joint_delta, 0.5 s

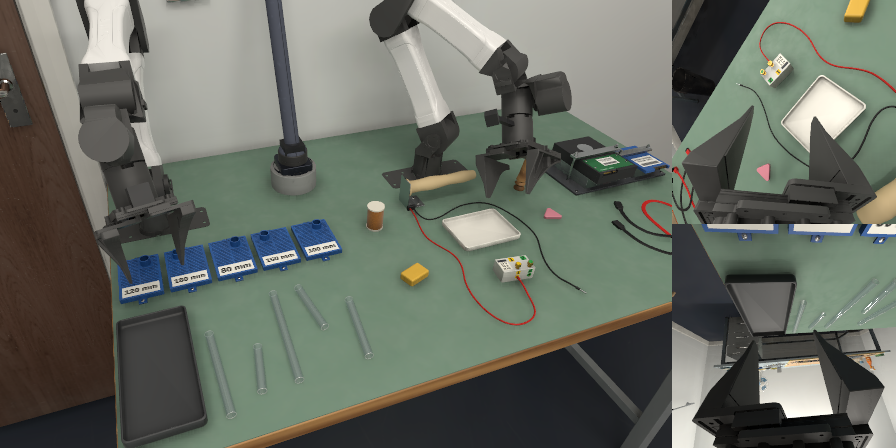R joints -5 -28 133 39 80 -16, 316 -305 110, 59 12 -80, -24 97 -3, 73. L joints -37 -31 147 38 56 84, 307 321 103, 62 -23 -75, -75 -46 -48, 75. Camera 934 -262 618, -74 29 -60, 35 94 2

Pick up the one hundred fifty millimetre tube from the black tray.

R637696448398623697454
